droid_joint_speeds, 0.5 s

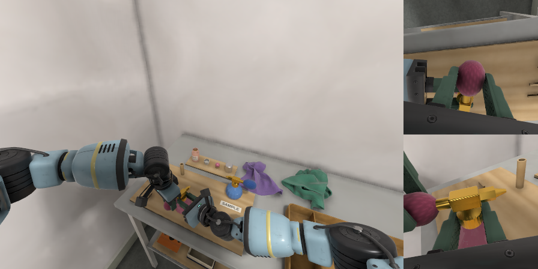R joints 69 10 -104 78 -47 -22 -65, 487 155 82, 53 81 -25, 84 -55 2, 29. L joints 89 43 -96 108 -105 75 -148, 433 183 120, 6 -5 -100, 58 82 0, 35. Torso joints 506. Base. Camera 116 15 649, 81 13 -57, 16 -99 0

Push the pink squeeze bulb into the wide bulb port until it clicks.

[0.00, 0.00, -0.01, 0.01, 0.02, -0.03, -0.02, 0.62, 0.00, 0.00, 0.00, -0.01, 0.00, -0.01, -0.01, 0.49, 0.000, 0.000, 0.000, 0.000]
